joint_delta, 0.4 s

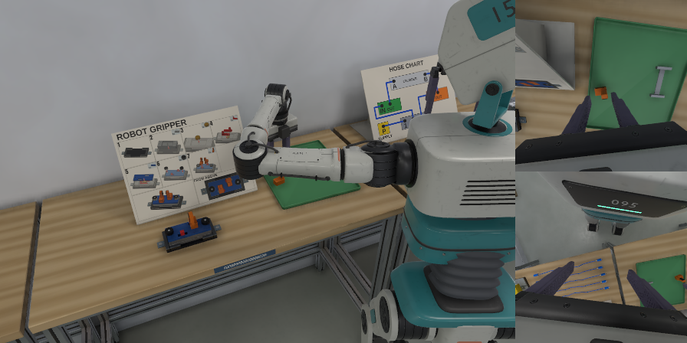R joints 133 18 -85 100 -45 99 -92, 290 -22 320, 0 0 -100, 0 100 0, 128. L joints 72 85 -64 103 -90 98 53, 384 478 90, 0 0 -100, 57 -82 0, 48. Torso joints 336. Base. Camera -736 478 868, 81 5 -59, 3 -100 -5

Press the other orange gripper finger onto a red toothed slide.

L473503485501489459497500 B500500500
